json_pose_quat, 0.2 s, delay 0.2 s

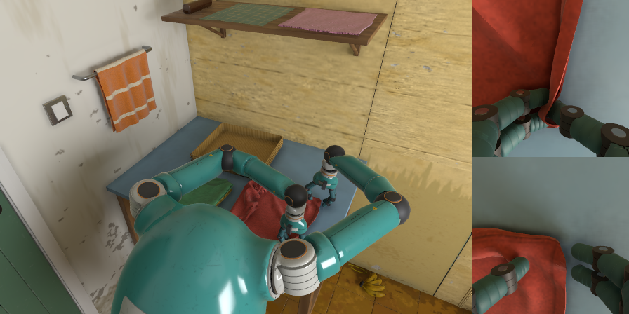R 584 -154 805, 0 14 -99, 17 -98 -14, 39, tips 0 -29 145, 12 28 147, -12 27 147. L 334 -143 796, -1 -1 -100, -4 -100 1, 0, tips 0 4 142, 12 -7 144, -12 -6 144. Base. Camera -355 -358 1718, 68 42 -60, 50 -87 -4
{"right": {"position": [0.584, -0.154, 0.805], "rotation": [0.071, -0.994, -0.083, -0.007], "gripper": 0.039, "thumb": [0.000, -0.029, 0.145], "index": [0.012, 0.028, 0.147], "middle": [-0.012, 0.027, 0.147]}, "left": {"position": [0.334, -0.143, 0.796], "rotation": [0.005, 1.000, -0.018, -0.004], "gripper": 0.000, "thumb": [0.000, 0.004, 0.142], "index": [0.012, -0.007, 0.144], "middle": [-0.012, -0.006, 0.144]}, "base": [0.000, 0.000, 0.000]}

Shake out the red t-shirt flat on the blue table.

{"right": {"position": [0.585, -0.152, 0.801], "rotation": [0.070, -0.994, -0.083, -0.008], "gripper": 0.037, "thumb": [0.000, -0.026, 0.145], "index": [0.012, 0.025, 0.146], "middle": [-0.012, 0.024, 0.146]}, "left": {"position": [0.334, -0.144, 0.795], "thumb": [0.000, -0.020, 0.126], "index": [0.012, 0.013, 0.134], "middle": [-0.012, 0.013, 0.134]}}
